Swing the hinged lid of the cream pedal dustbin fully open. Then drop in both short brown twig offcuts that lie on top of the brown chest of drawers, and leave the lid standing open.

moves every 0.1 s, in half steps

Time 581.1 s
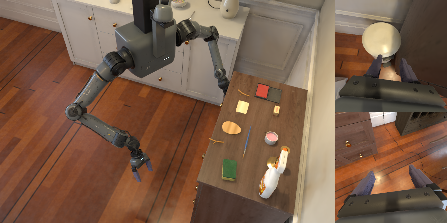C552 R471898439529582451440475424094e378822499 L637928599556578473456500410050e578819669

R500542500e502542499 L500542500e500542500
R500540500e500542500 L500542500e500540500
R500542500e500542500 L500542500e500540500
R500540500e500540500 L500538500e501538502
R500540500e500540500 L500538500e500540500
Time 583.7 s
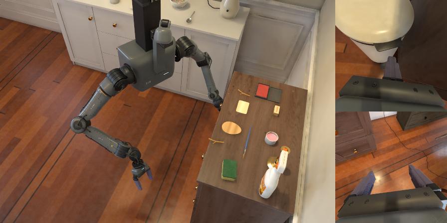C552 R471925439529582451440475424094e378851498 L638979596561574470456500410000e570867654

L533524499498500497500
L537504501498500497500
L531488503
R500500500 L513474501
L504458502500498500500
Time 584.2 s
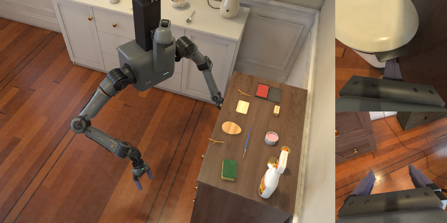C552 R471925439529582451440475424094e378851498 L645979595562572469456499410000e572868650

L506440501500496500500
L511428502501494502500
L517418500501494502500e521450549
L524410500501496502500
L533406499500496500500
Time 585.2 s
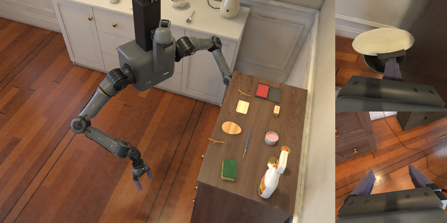C552 R471925439529582451440475423094e378851498 L661935596563574477466500406000e588837668

L578428500499494503500e524468493
L585434500501492502500
L587442499501492502500
L590450501501494502500
L595458500501494502500
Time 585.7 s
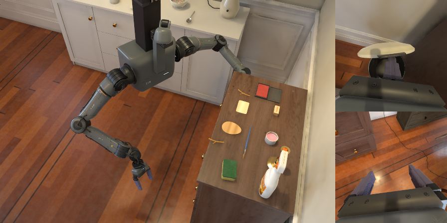C552 R471925439529582451440475424094e378851498 L684918596563576482472500404000e595833662

L595466500501492502500
L590476501500494500500
L580484500500496500500
L564492502500496500500
L552496501500496500500
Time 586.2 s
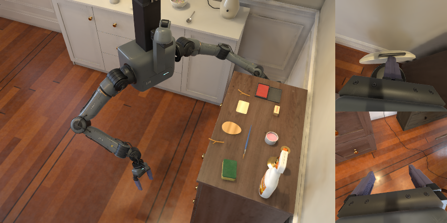C552 R471925439529582451440475424094e378851498 L707912596562577485477499403000e601839646

L539500500
L529500500
L520500501
L513500501
hold
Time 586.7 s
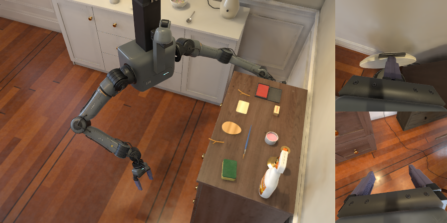C552 R471925439529582451440475424094e378851498 L714912596562577486478500402000e604840638

hold
hold
L488488501500500500500
L473472499500502500536
L454450497501506502500
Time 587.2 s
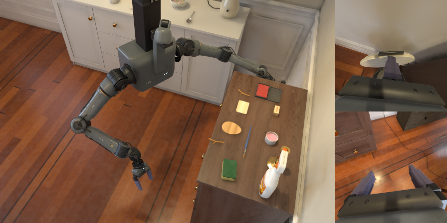C552 R471925438529582451440475424094e378851498 L711909596563577485478500403000e603839643

L439430493501508502500
L445414487501508502500e493444561
L456406479499508503500e500444539
L469402475499508503500e505444525
L473400475501508502500
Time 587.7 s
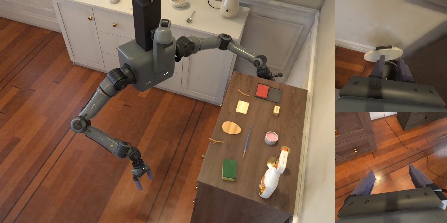C552 R471925439529582451440475423094e378851498 L698886592560577481470500405036e602824657

L476398475501508502500
L476396475499508503500
L476396475499506503500
L477398477501506502500
L477398477501508502500
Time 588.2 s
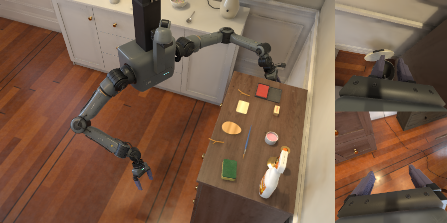C552 R471925439529582451440475424094e378851498 L691857585558578478464501407036e605812657

L477402477502508503500
L480426482501506502500
L487452485499504503500
L490466490499502503500e509492484
L490466490500504500500e505472497
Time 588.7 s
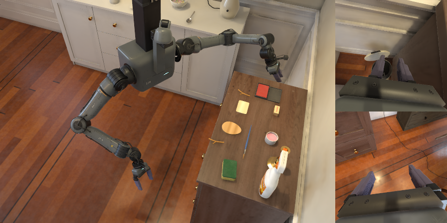C552 R471925439529582451440475424094e378851498 L687839580556579475459500409036e608812651

L490464490e504460502
Re498500501 L490466490501502502500e503462501
Re502500499 L490472492e501468502
Re502500499 L490478492500502500500e499474503
Re498500501 L489480491500504500500e498474501
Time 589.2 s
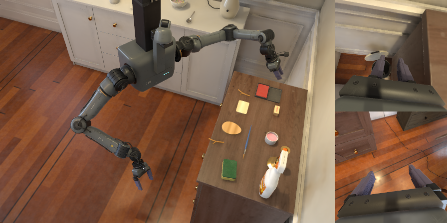C552 R471925439529582451440475424094e378851498 L684831578555579475457501410036e608802651

L489480491e497476499
Re500496500 L492480491e499476498
Re498498497 L492480491501502502500e499474498
L489478491e498476497
L489478491500502500500e496476501
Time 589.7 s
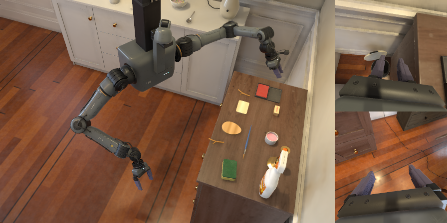C552 R471925439529582451440475424094e378850498 L681825575554580474456501410036e608795651

L487476487500504500500e496472501
L481472486e496466498
L477470484501502502500e497464495
L478470481501504502500e497464492
L478472481e495466496
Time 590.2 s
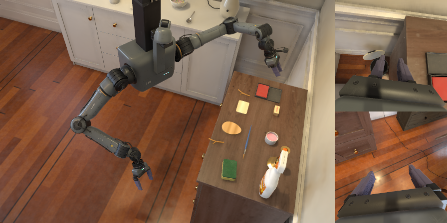C552 R471925439529582451440475424094e378850498 L676818571553580472453501412036e607786650

L465464473500504500500e493458493
L444454458501508502500e489444488
L428452448501508502500e488436482
L420460441499508503500e488440479
L418470440499508503500e489448474
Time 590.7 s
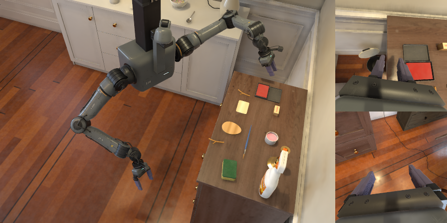C552 R471925439529582451440475424094e378850498 L660806559551581469447500415036e604772646

L415478440501508502500e490452471
L414482438501508502500e491456465
L413484436501508502500e490456461
L414490438501510502500e489458459
L414496438499510503500e488460457
